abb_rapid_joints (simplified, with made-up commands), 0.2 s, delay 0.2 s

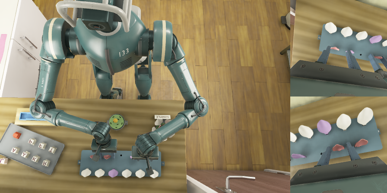R joints 62 19 -74 99 -144 91 71, 521 -30 47, 51 0 -86, 1 -100 0, 50. L joints 62 32 -54 100 -126 103 53, 525 155 107, 28 0 -96, 2 -100 0, 50. Torso joints 392. Base. Camera 489 152 1087, -26 0 -97, -3 100 0
T_ROB_R: MoveAbsJ [62.4,18.9,-73.8,99.3,-144.5,90.8,71.2], v10, fine, tool0;
T_ROB_R: g_MoveTo 49.9;
T_ROB_L: MoveAbsJ [61.8,31.5,-54.0,99.8,-125.7,103.1,52.9], v10, fine, tool0;
T_ROB_L: g_MoveTo 50.1;
Set_torso [391.8];
Set_base [0.0,0.0,0.0];

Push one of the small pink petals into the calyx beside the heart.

T_ROB_R: MoveAbsJ [62.2,18.8,-73.9,98.9,-144.7,90.4,71.2], v10, fine, tool0;
Set_base [-0.1,0.0,0.0];
